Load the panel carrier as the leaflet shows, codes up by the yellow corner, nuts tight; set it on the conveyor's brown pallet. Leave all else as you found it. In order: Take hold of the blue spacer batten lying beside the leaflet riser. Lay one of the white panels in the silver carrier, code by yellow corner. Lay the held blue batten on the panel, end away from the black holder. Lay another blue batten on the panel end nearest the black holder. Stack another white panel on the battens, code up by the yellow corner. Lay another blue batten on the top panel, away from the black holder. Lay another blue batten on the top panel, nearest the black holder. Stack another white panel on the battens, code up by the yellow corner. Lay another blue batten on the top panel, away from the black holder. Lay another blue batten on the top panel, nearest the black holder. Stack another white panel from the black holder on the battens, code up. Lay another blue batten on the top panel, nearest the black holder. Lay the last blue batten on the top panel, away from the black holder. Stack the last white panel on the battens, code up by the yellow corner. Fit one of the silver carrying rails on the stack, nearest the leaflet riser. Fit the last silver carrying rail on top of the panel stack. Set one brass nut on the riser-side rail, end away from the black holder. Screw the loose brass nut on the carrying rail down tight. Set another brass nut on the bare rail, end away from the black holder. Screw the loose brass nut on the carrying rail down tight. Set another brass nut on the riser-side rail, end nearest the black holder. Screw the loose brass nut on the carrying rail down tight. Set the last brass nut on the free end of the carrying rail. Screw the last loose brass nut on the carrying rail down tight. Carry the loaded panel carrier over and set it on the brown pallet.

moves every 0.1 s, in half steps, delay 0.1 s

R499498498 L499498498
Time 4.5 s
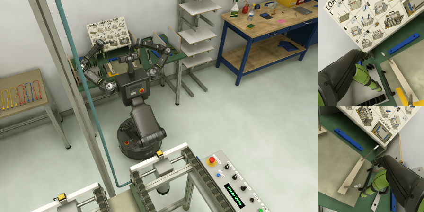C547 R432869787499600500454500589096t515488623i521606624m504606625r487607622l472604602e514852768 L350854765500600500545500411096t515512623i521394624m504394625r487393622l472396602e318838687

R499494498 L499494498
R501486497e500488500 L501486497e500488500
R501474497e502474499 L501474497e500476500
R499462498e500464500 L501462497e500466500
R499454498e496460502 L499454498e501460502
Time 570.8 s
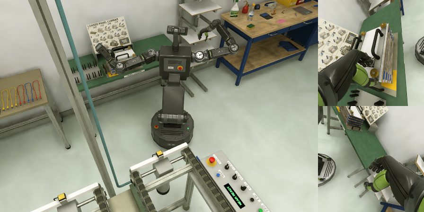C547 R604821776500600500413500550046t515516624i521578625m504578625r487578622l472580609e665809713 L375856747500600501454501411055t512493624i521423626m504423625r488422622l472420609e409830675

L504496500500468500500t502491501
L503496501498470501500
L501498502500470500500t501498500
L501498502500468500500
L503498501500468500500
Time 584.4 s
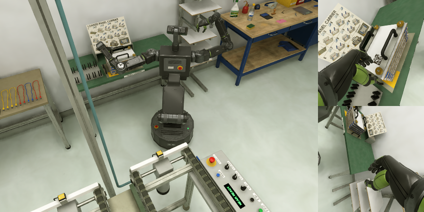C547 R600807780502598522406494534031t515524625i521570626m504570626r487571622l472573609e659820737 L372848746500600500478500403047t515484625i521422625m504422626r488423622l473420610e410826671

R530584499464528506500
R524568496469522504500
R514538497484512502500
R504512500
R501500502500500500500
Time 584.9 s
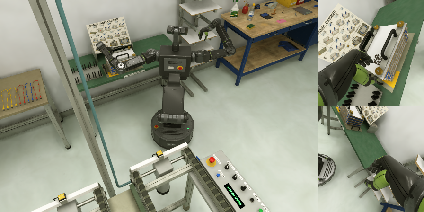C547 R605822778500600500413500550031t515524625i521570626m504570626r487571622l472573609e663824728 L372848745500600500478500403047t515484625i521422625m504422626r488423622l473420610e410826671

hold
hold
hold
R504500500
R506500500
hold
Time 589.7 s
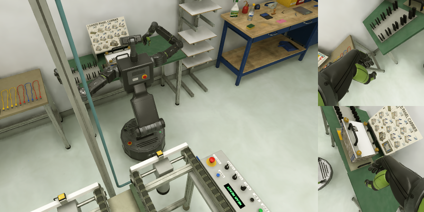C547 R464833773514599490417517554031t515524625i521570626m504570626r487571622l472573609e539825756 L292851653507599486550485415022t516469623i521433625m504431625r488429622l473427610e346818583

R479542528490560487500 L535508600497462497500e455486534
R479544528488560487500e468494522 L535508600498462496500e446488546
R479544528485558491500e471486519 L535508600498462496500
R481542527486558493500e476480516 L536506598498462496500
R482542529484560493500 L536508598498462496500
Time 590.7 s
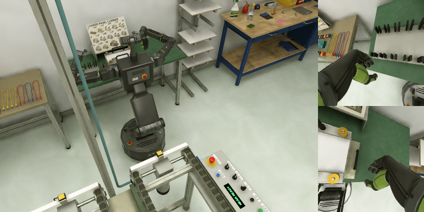C547 R452857787494588453512548587031t515524625i521570626m504570626r487571622l472573609e523822766 L312859706529595490590470468031t515476625i521430625m504430625r488429622l473427610e314822628

R488540524484558504500 L544528586495464478500
R488540522485560506500 L545528588495464478500
R488544522486560508500 L545530588497464477500
R488544522487560510500 L545530588499464477500
R487542521487560512500 L544530586502462478500
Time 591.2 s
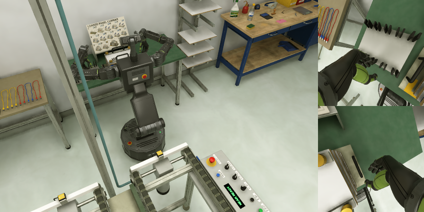C547 R446869794461580453551561561031t515524625i521570626m504570626r487571622l472573609e521827767 L324867731550586500586450500031t515476625i521430625m504430625r488429622l473427610e312830656

R486542519488558513500 L545528583504462479500
R487542516491554515500 L544528581504464479500e517520569
R492544512494542511500 L542530582506466478500e520520563
R495542509496530506500 L540532576507468480500e520522554
R497526503499516503500 L532538556505474485500
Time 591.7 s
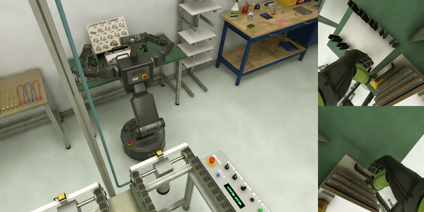C547 R442880799436571470565570530031t515524625i521570626m504570626r487571622l472573609e521834765 L336876755564574522570433525031t515476625i521430625m504430625r488429622l473427610e317836675

L521536535505482491500
R501498497 L509520516
L502504504502498499500
L501498497
hold
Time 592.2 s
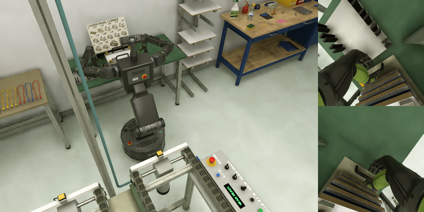C547 R442882799435571471565571528031t515524625i521570626m504570626r487571622l472573609e522835765 L339881760565571529565429529031t515476625i521430625m504430625r488429622l473427610e318839677

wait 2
R500496496 L500498496
R500496494
R500496496 L502496495
hold
L501498497
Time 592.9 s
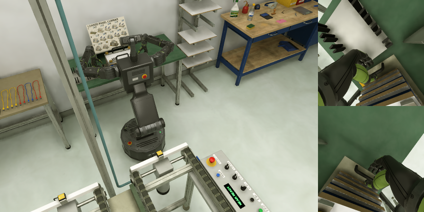C547 R442881799436571471565571528031t515524625i521570626m504570626r487571622l472573609e522834765 L339881760565571529565429529031t515476625i521430625m504430625r488429622l473427610e318839677

hold
R498502494 L507504501
R490514487500498500500 L521514509
R483524481 L531522513499500498500
R480526482500498500500 L534526514
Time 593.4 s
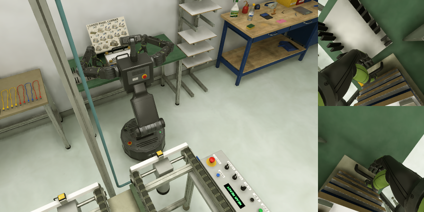C547 R440884797436571471565571529031t515524625i521570626m504570626r487571622l472573609e521836765 L343884761565571528564429529031t515476625i521430625m504430625r488429622l473427610e319841679

R479526485 L531526511
R479522487 L528526510
R485514491 L520520507
R493506494
hold
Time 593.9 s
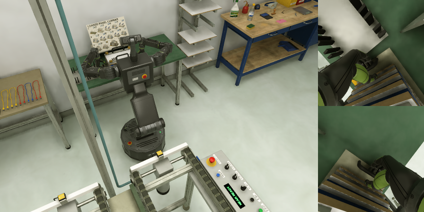C547 R435890794436571470565571529031t515524625i521570626m504570626r487571622l472573609e518839766 L349890764565570528564429529031t515476625i521430625m504430625r488429622l473427610e322844682

L501498497
hold
Rt500506500i500494500m500494500r500495500l500495500 Lt500494500i500505500m500505500r500506500l500504500
hold
Rt500506500i500493500m500494500r500495500l500495500 Lt500494500i500505500m500506500r500506500l500504500
Rt500505500i500493500m500494500r500495500l500494500 Lt500495500i500505500m500506500r500506500l500505500
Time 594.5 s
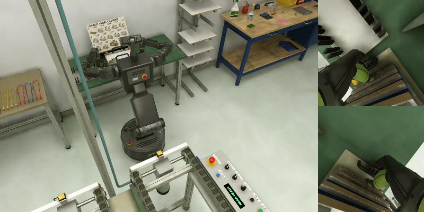C547 R435890794436571470565571529020t515529625i521564626m504565626r487566622l472568609e518839766 L349890764565570528564429529021t516471625i521435625m504435626r488434622l473431610e322844682

Rt500504500i500494500m500494500r500495500l500494500 Lt499495500i500505500m500505500r500506500l500506500
Rt500505500i500493500m500494500r500495500l500494500 Lt499495500i500505500m500506500r500506499l500506499
Rt500505500i500493500m500494500r500495500l500494500 Lt500495500i500505500m500506500r500506499l500506499
Rt500505500i500493500m500494500r500495500l500494500 Lt500494500i500505500m500506500r500506500l500506500
Rt500505499i500494499m500494499r500495500l500494500 Lt500494500i500506500m500506500
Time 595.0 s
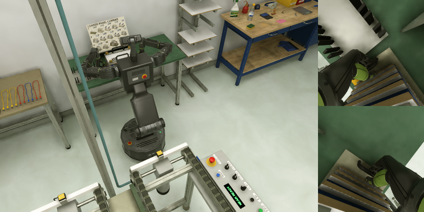C547 R435890794436571470565571529003t515536625i521554626m504555626r487559622l472558610e518839766 L349890764565570528564429529005t515463625i521442626m504444626r488444621l472440609e322844682

Rt500505500m500495499r500495500l501494500 Lt500494500i500506500m500505500r500505500l500499500
Rt500505500i500497499r500495500l501499499 L502496499i500506500
Rt500502500r500495500 Lt501488496i500506498m500503498r500505500l500502499
Rt501514494i499491496m501497498r500493500l501497499 Lt503472486i499516492m500507495r500505500l500502500
Rt503529485i498481491m501493496l500498499 Lt506460474i498525486m501510493l501503499
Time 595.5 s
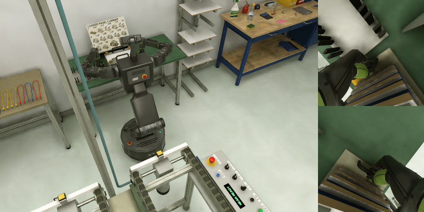C547 R435890794436571470564571529000t515541624i521552626m504550625r487551622l472557609e518839766 L349890764565570528564429529000t515456624i521447626m504450624r488450622l472440609e322844682

Rt506540474i497474486m501489494l501497499 Lt506460474i498524487m501510494r501508496l501504499
R502490499t506538476m501491495l501496499 L498490496r502509496
R504478498t506536477 L497478497t506464476
R504466500i496474486r502493497 L497466497t506463476r501507497
R503454501l501494498 L497452497i498524487r501508496
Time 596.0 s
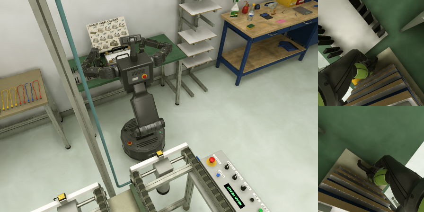C547 R435889794437571469565570529000t517545623i522552626m507546623r487548622l472559610e518838766 L349890764565571527564429529000t515453623i521446625m506452623r488450623l472438610e322844682

R503436501t504536476i496474486r502493496l501494498 L497436497t506463475i498524488r501508496l501504499
R506422498 L498420494l501505499
R510404498 L496402491t506463475
R510400498 L494400492
R509404501 L493404494
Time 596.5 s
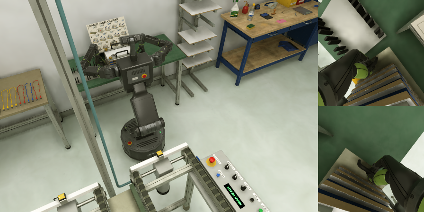C547 R435873794436570470564571530000t517545622i522552626m507546622r487548622l472559610e519833767 L349874764566570529564428528000t516453623i521446625m506452623r487449623l472437610e320838683

R507412501l501494498 L493412494
R508412503 L494410496e503454523
R509410501 L493408494e500440515
R510410498 L494410492e502434516
R507410497e483470507 L494410492e505432513
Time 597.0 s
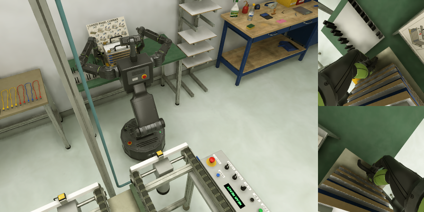C547 R435855795436571470564571530000t517545622i522553626m507546623r487549622l472560610e516826768 L349856765565570529564429528000t516453623i521446625m506452623r487449623l472437610e320827685

R508420499e484448504 L494420492e508430514
R506434500e490446502 L495430493e510444513
R507444501e490458502 L493444494e510460509
R508464499e490480502 L493464494e509476511
Re492490501 L495478493e506490510
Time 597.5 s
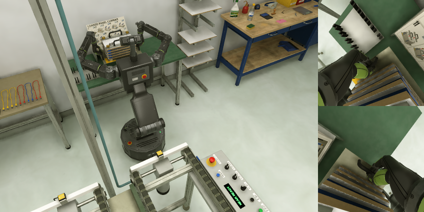C547 R435844794436571470564571530000t517545622i522553626m507546623r487549622l472560610e515817769 L349845765565570528564429528000t516453623i521446625m506452623r487449623l472437610e320816685

Re492492501 Le506492510
hold
hold
B500499500
B498497500
B495493501
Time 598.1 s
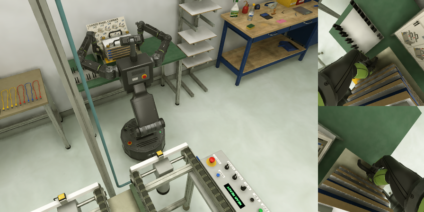C547 R435844794436571470564571530000t517545622i522553626m507546623r487549622l472560610e516817769 L349845765566570528564429528000t516453623i521446625m506452623r487449623l472437610e321816685

B492488502
B489483502
B486480502
B484476503
B482472504
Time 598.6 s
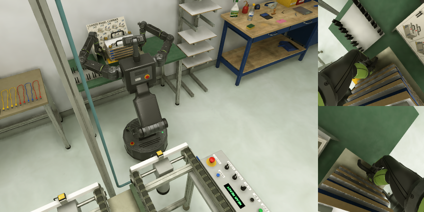C547 R444844792436571470564571531000t517545622i522553626m507546623r487549622l472560610e526817767 L358845762565570529564429529000t516453623i521446625m506452623r487449623l472437610e332816682

B479468504
B476465505
B474462505
B472458505
B470455506
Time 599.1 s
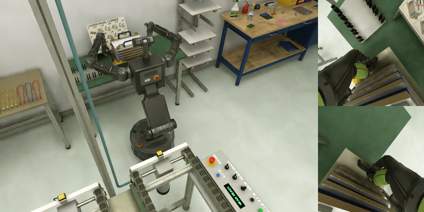C547 R463844789437571469563570532000t517545622i522553626m507546623r487549622l472560610e548817764 L379845757565570530563428530000t516453623i521446625m506452623r487449623l472437610e355816676

B469452507
B467449507
B465447507
B463445507
B462443507
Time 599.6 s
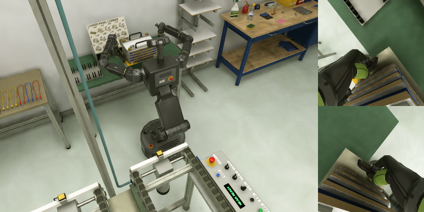C547 R492844784438571467562571533000t517545622i522553626m507546623r487549622l472560610e578817762 L409845750564570532563429531000t516453623i521446625m506452623r487449623l472437610e387816668

B461441507
B461441508
B460439508
B459438508
B459438508
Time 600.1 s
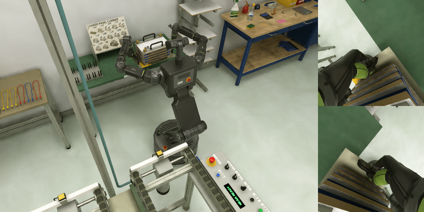C547 R527844779438571465561571535000t517545622i522553626m507546623r487549622l472560610e614817759 L445845742563570534562429533000t516453623i521446625m506452623r487449623l472437610e426816660

B459438509
B459438508
B459438508
B460439508
B461440508
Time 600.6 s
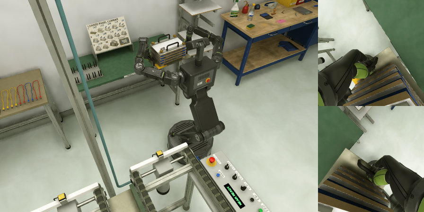C547 R564844774440571463560571537000t517545622i522553626m507546623r487549622l472560610e650817758 L483845735562570536561429535000t516453623i521446625m506452623r487449623l472437610e466816653

B461441508
B462443508
B463444507
B465447507
B466449507
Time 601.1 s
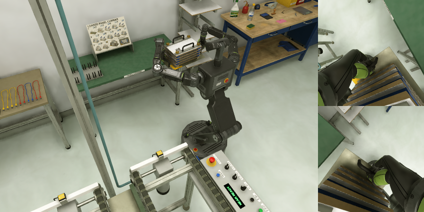C547 R598844772441571462559571539000t517545622i522553626m507546623r487549622l472560610e684817758 L518845730561570537560429537000t516453623i521446625m506452623r487449623l472437610e503816647

B467451507
B469454506
B472457505
B474460505
B476463505
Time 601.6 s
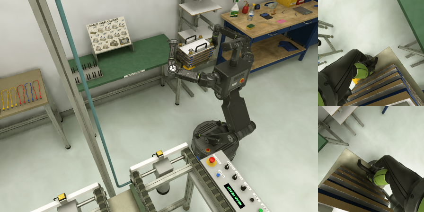C547 R626844770441571460558571540000t517545622i522553626m507546623r487549622l472560610e711817758 L547844727560570539559429538000t516453623i521446625m506452623r487449623l472437610e533816644

B478467505
B480471504
B483475503
B486479503
B488482503
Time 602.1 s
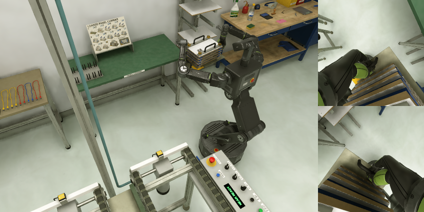C547 R644844770442571459558571541000t517545622i522553626m507546623r487549622l472560610e728817759 L565844725559570540558429539000t516453623i521446625m506452623r487449623l472437610e551816642

B491486502
B494491501
B497496500
R504480498499502498500 B498499500
B497502502
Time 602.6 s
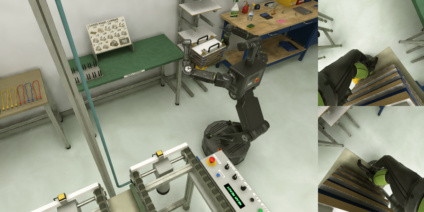C547 R650844770442571459557571541000t517545622i522553626m507546623r487549622l472560610e733817759 L571845725559570540558429539000t516453623i521446625m506452623r487449623l472437610e557816641

R506478498 B493504505
B488506507
B483508509
B479511511
B475513513
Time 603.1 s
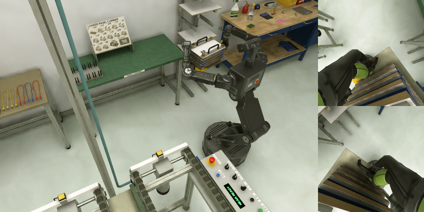C547 R647845762443571458556571542000t517545622i522553626m507546623r487549622l472560610e731817752 L570845715558570541557429541000t516453623i521446625m506452623r487449623l472437610e557816629

B471515516
R504480500 B468517518
B465519520
B461520522
B457522524
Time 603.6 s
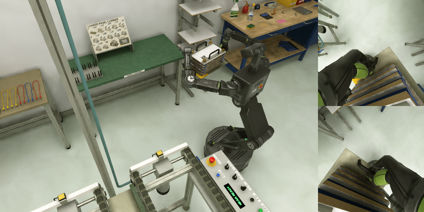C547 R641845740446571454553571546000t517545622i522553626m507546623r487549622l472560610e726817735 L567845689555570545554429545000t516453623i521446625m506452623r487449623l472437610e561816600

B453523526
B450525527
B448526529
B445528530
B443529532
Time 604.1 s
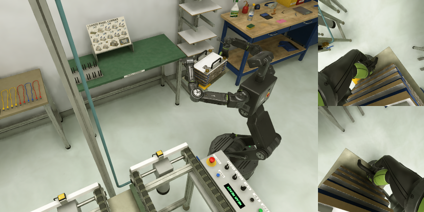C547 R636844706451571449548571551000t517545622i522553626m507546623r487549622l472560610e720817708 L568845646550570551549429550000t516453623i521446625m506452623r487449623l472437610e571816557

B441530532
B439530534
B436531535
B435532535
B434533536
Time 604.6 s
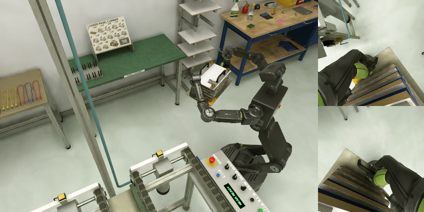C547 R634844662458571443542571557000t517545622i522553626m507546623r487549622l472560610e718817675 L574845595544570557542429556000t516453623i521446625m506451623r487449623l472437610e589816506

B434533537
B434532537
B433533536
B433533536
B433533537
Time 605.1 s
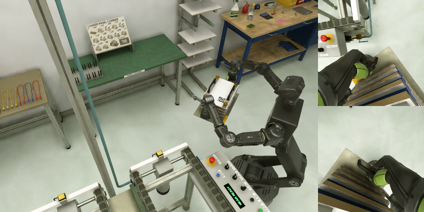C547 R639844615466571438533571562000t517545622i522553626m507546623r487549622l472560610e719817640 L588845540535570562534429561000t516453623i521446625m506451623r487449623l472437610e616816454

B433533537
B435532536
B436532535
B437532535
B439530533
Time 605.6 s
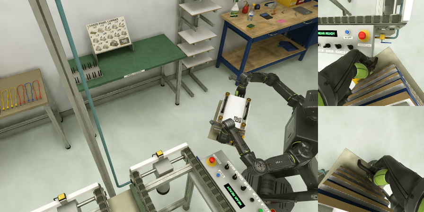C547 R650844570475571434524571566000t517545622i522553626m507546623r487549622l472560610e726817605 L610845488526570566526428565000t516453623i521446625m506451623r487449623l472437610e649816408

B440529533
B443529532
B445528530
B448526528
B451525527
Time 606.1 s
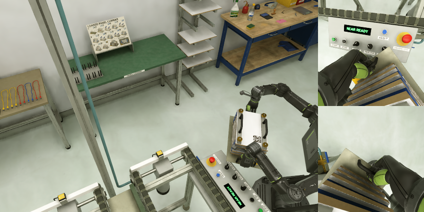C547 R664844532483571431516571569000t517545622i522553626m507546623r487549622l472560610e736817577 L635845446518570569518428568000t516453623i521446625m506451623r487449623l472437610e682816371

B454523526
B457521524
B461520521
B465519519
B468517518
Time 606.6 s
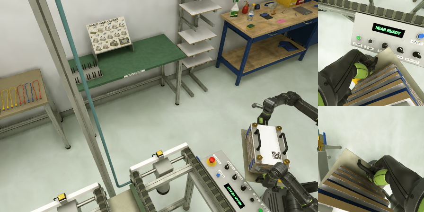C547 R678844504490571430510571570000t517545622i522553626m507546623r487549622l472560610e745817556 L657845416512570570512429569000t516453623i521446625m506451623r487449623l472437610e709816347

B472514516
B476512513
B480510511
B484508509
B489506506
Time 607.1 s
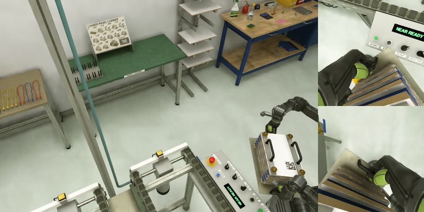C547 R688844489493571430506571570000t517545622i522553626m507546623r487549622l472560610e750817545 L671845400508570571508429570000t516453623i521446625m506451623r487449623l472437610e726816335

B493504504
hold
B502504503
B507510508
B511518515
